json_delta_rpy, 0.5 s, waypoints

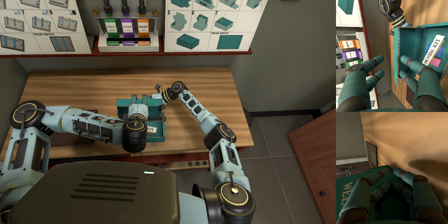R 542 -10 830, -13 84 -53, 8 -52 -85, 6, tips 18 -11 131, 19 11 131, -19 11 131, -19 -11 131. L 439 -16 1043, 79 -3 -61, -61 3 -79, 34, tips 19 25 131, 19 -25 131, -19 -25 131, -19 25 131. Base. Camera 89 -58 1637, 47 -9 -88, -8 -100 6

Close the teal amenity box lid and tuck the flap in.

{"right": {"position": {"x": 0.0, "y": 0.5, "z": 0.5}, "rotation": {"roll": -0.1, "pitch": 0.0, "yaw": 0.0}, "thumb": {"thumb_x": 0.0, "thumb_y": 0.1, "thumb_z": 0.3}, "index": {"index_x": 0.0, "index_y": -0.2, "index_z": 0.3}, "middle": {"middle_x": 0.0, "middle_y": 0.3, "middle_z": 0.1}, "ring": {"ring_x": 0.0, "ring_y": -0.6, "ring_z": 0.2}}, "left": {"position": {"x": 71.9, "y": 15.9, "z": -2.5}, "rotation": {"roll": 1.6, "pitch": 35.4, "yaw": 2.0}, "grip": 0.43, "thumb": {"thumb_x": 0.0, "thumb_y": 6.8, "thumb_z": 0.0}, "index": {"index_x": 0.0, "index_y": -7.7, "index_z": 0.0}, "middle": {"middle_x": 0.0, "middle_y": -7.7, "middle_z": 0.0}, "ring": {"ring_x": 0.0, "ring_y": 6.9, "ring_z": 0.0}}}
